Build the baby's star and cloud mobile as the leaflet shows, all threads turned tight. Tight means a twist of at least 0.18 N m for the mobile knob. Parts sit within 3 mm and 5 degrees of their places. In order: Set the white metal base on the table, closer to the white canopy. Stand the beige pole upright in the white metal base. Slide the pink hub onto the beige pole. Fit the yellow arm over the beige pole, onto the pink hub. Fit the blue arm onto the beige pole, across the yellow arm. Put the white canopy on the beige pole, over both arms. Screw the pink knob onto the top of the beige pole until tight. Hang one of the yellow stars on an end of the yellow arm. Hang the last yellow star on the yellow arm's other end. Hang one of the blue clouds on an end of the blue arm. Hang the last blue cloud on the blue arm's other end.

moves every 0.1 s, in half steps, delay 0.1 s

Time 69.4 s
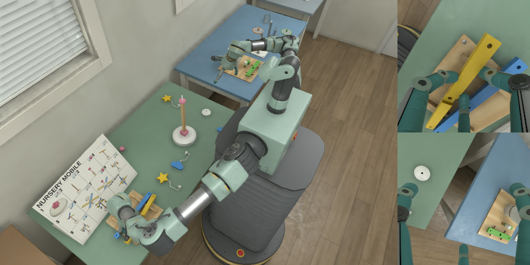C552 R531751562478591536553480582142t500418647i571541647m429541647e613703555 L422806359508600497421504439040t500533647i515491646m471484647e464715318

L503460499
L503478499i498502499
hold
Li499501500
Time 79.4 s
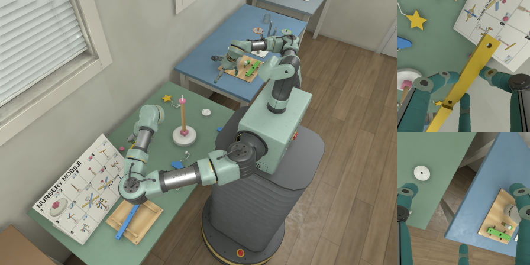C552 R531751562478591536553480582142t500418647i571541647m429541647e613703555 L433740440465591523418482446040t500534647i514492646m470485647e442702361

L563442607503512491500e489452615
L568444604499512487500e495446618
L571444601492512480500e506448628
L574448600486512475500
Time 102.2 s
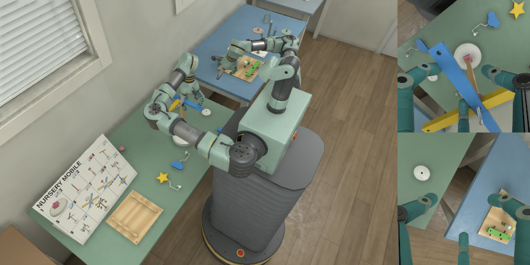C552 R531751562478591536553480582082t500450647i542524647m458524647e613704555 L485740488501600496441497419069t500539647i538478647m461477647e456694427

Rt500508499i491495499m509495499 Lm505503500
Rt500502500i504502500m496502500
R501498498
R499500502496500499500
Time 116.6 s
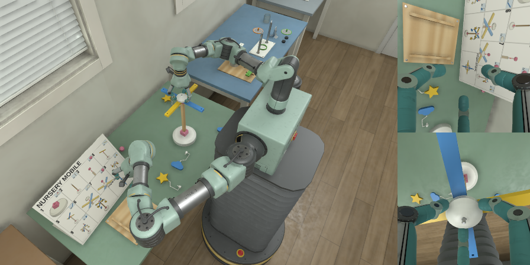C552 R475737497500600500597500524051t500466646i530516646m471516646e532695536 L421752392458591505410460484062t500539647i534480647m467481647e460695320

Rt500510497i488491496m512492496 Lt500496500i496502500m504502500
Rt500503499i496497499m504497499 Lt500495500i495503500m504503500
Rt500499500i501500500m499500500 Lt500495500m504503500
Rt500498500i502501500m498501500 Lt500496499i495503499m504503499
Rt500497500i503502500m497502500 Lt500489497i486508495m514508495
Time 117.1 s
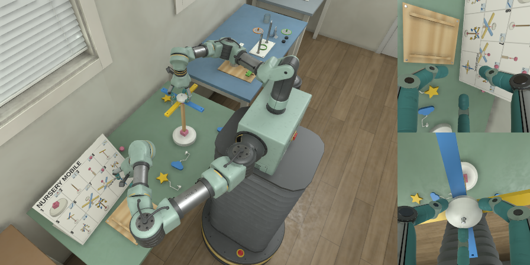C552 R475737497500600500597500524055t500464646i531517646m469517646e532695536 L421752392458591505410460484051t500533646i529483647m471484646e460695320

Rt500496500i503502500m497502500 Lt500497499i495503499m504502499
Rt500490500i508506500m491506500 Lt500502501i503499501m498498501
hold
Ri506504500
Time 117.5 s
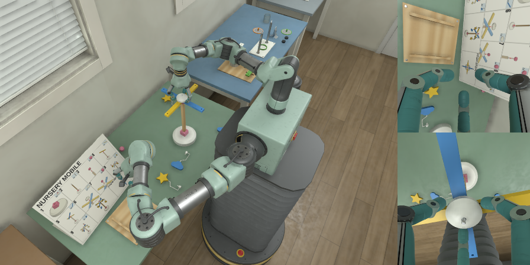C552 R475737497500600500597500524068t500457646i536520646m464520646e532695536 L421752392458591505410460484043t500531646i525486646m475485645e460695320

hold
L504494501
Rm499501501 L504484501
R504496501 L504466501
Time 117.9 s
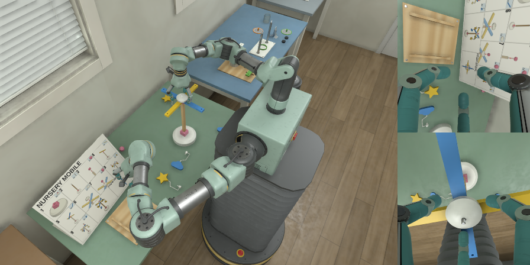C552 R475737497500600500597500524076t500454646i540523646m460523646e532695536 L421752392459591505410460484048t500532646i528484646m473484646e460695320

R504488501 L501440503
R504474501 L500416504
R507454505501502503500 L505402504
R513440511502500505500 L513396500
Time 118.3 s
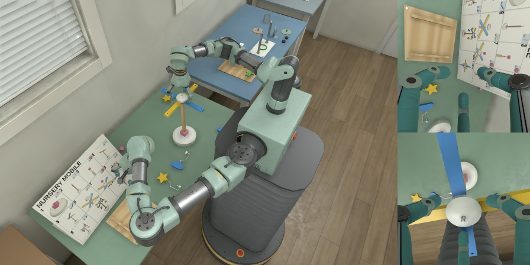C552 R475735497500600500597500524077t500454646i540523646m459524647e532692536 L421742392458591505410460484048t500532646i528484646m472484646e459692320

R528442528505500515500 L521398495e499462504
R544456542511500523500 L527402491e502460501
R556476555515500533500 L524420492
R562490564519500539500 L519442494
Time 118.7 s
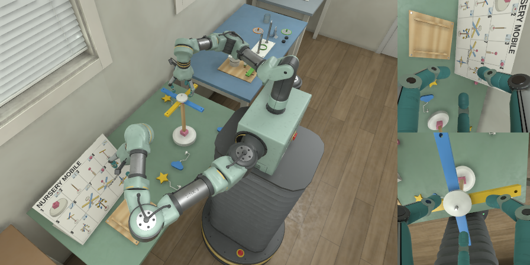C552 R480726502491599504597508524077t500454646i540523646m459524647e540688543 L423725391458591506410460484048t500532646i528484646m472484646e460685320

R570504571522498538500e606534559 L511468498e498488506
R575512579523498534500
R580522588521500525500 L503494499
R586526596519500513500
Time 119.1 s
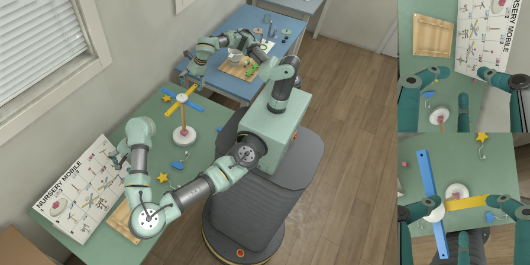C552 R492728517467593518592528527077t500454646i540523646m459524647e560694553 L425719390459591505410460485048t500532647i528484646m472484646e460684320

R590534597516502504500
R590540597515502495500
R588548597512504492500
R586552596511504487500
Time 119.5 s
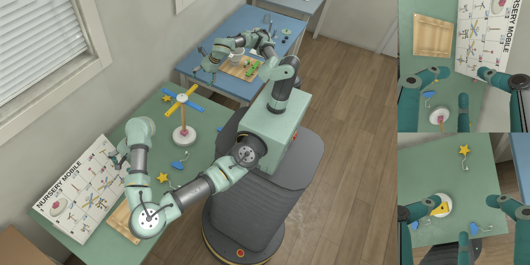C552 R505733532466591526592526529077t500454646i540523646m459524647e583697558 L425719390458591505410460484048t500532647i528484646m472484646e460684320

R585558594508506484500
R583560591508506484500
R583560591509506488500
R581556586509504493500
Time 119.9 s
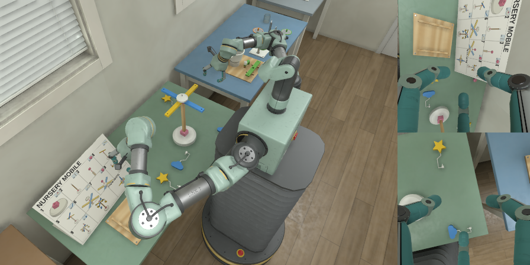C552 R520744549475592531595516527077t500454646i540523646m459524647e601699557 L425719391458591505410460484048t500532647i528484646m472484646e460684320

R567542572508502496500
R549528550505502498500
R528512528
hold
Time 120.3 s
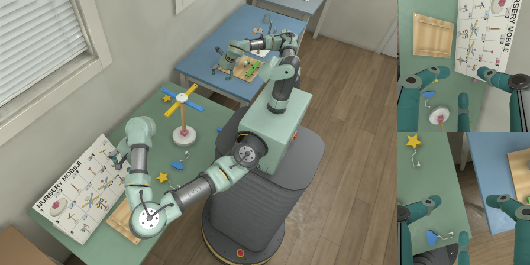C552 R531751561478591535596513526077t500454646i540523646m459524647e613700555 L425719391458591505410460485048t500532647i528484646m472484646e460684320

hold
hold
R501498498
hold
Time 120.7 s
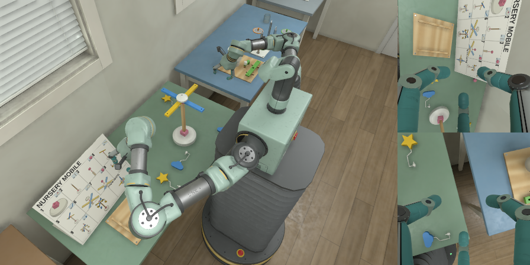C552 R531752562478591536596513526077t500454646i540523646m459524647e613700555 L425719391458591505410460485048t500532647i528484646m472484646e460684320

hold
R501498498
R500498496
hold
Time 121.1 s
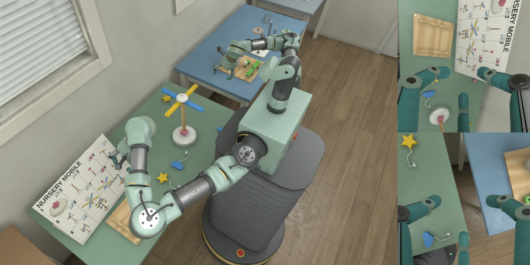C552 R531752562478591536596513526077t500454646i540523646m459524647e613700555 L425719391458591505410460485048t500532647i528484646m472484646e460684320

hold
hold
hold
hold
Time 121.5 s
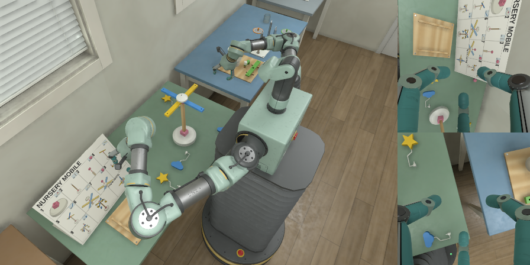C552 R531752562478591536596513526077t500454646i540523646m459524647e613700555 L425719391458591505410460485048t500532647i528484646m472484646e460684320

hold
B500501498
B499502492
B498504482
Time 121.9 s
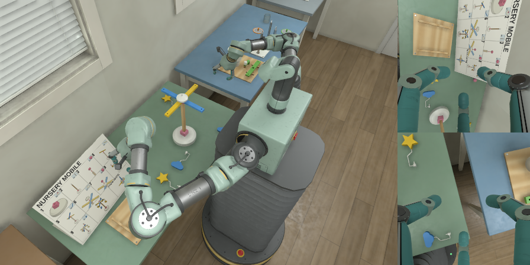C552 R532752562478591536596513525077t500454646i540523646m459524647e614700554 L425719391458591505410460485048t500532647i528484646m472484646e459684321

B496506472
B495508463
B494510455
B494512447
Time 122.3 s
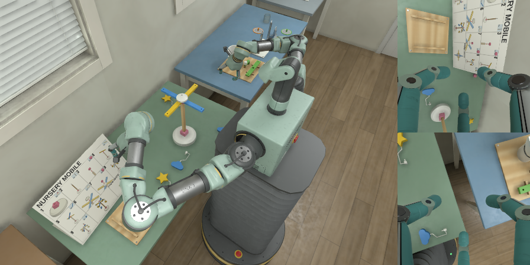C552 R545752561482591537598513517077t500454646i540523646m459524647e628700545 L423719401459591509409460493048t500532647i528484646m472484646e450684329

B493514440
B493515434
B492516428
B491517423
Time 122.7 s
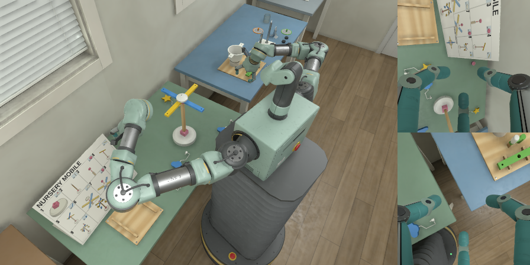C552 R571752557489591540599513499077t500454646i540523646m459524647e651700525 L422719421461591516409460510048t500532647i528484646m472484646e434684347

B491518420
B491519418
B491519417
B490519417
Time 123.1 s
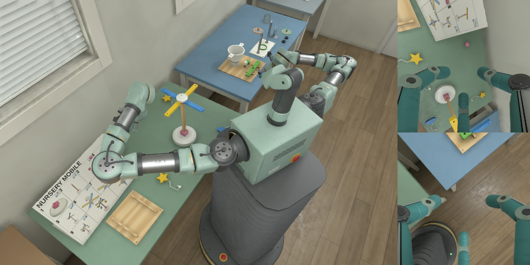C552 R603752544499591542596513475077t500454646i540523646m459524647e673700494 L426719448466591525414460531048t500532647i528484646m472484646e420684373

B491518418
B491518420
B491517423
B492516427
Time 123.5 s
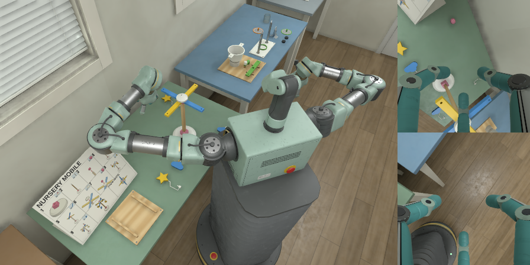C552 R631752524509591541587513453077t500454646i540523646m459524647e687700459 L437719472473591532424460551048t500532647i528484646m472484646e413684401

B493515433
B493514440
B493512447
B494510454
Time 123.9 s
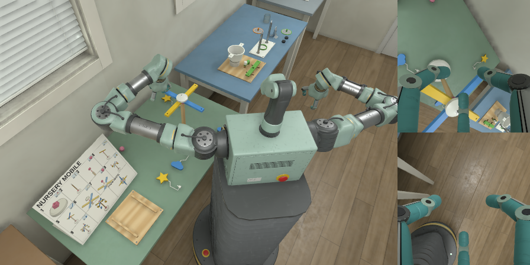C552 R650752503516591538577513437077t500454646i540523646m459524647e692700430 L449719490480591537435460564048t500532647i528484646m472484646e412684423

B496508463
B497506472
B498504481
B499502491
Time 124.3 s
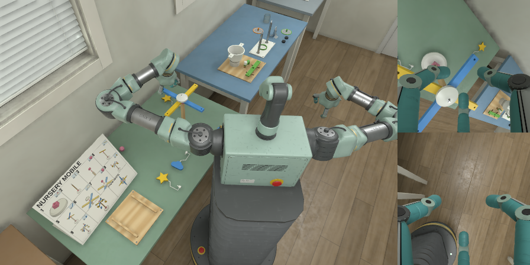C552 R658752491520591537570513430077t500454646i540523646m459524647e693700416 L457719498484591539442460571048t500532647i528484646m472484646e413684434

hold
hold
hold
L491502501498500499500
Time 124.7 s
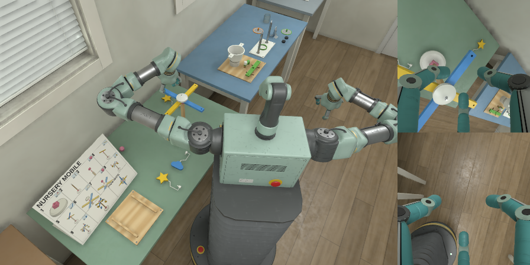C552 R659752490520591536569513429077t500454646i540523646m459524647e693700415 L458719499484591539443460571048t500532647i528484646m472484646e413684435

L480512503
L457534505497498501500
L437558502499498504500
L419576493499498508500
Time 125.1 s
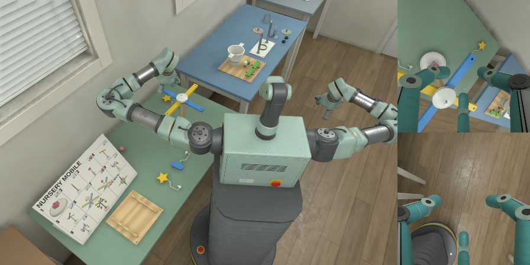C552 R659752490520591536569513429077t500454646i540523646m459524647e693700415 L452724500484591537442460571048t500532647i528484646m472484646e412686431

L410584484498498510500
L407586476498498510500
L407586469497496509500
L408584466497496509500
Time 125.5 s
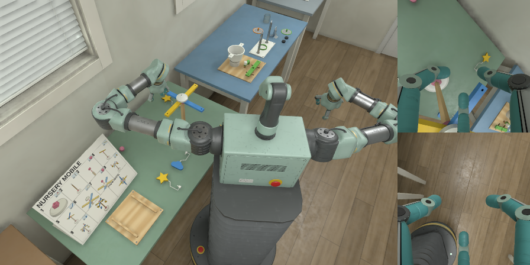C552 R659752490521591536569513429077t500454646i540523646m459524647e693700415 L438738498479591536444458571048t500532647i528484646m472484646e408692419

L409582464495498509500
L410582462495498507500
L410584460493498506500
L411586458489498502500
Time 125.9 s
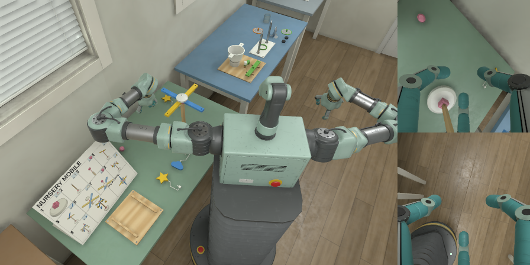C552 R659752490521591536569513429077t500454646i540523646m459524647e693700415 L422753492474591533444458572048t500532647i528484646m472484646e406694408

L414586457486500497500
L415586458480500490500
L417588458478500485500
L419592459475500480500
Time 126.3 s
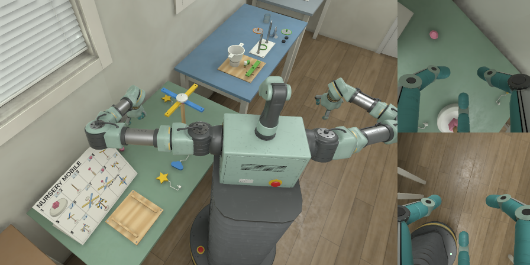C552 R659752490521591536569513429077t500454646i540523646m459524647e693700415 L405771483478595522443469576048t500532647i528484646m472484646e405695404

L423596461475500476500
L428600465476500474500
L435604467476500474500
L447608472481500478500
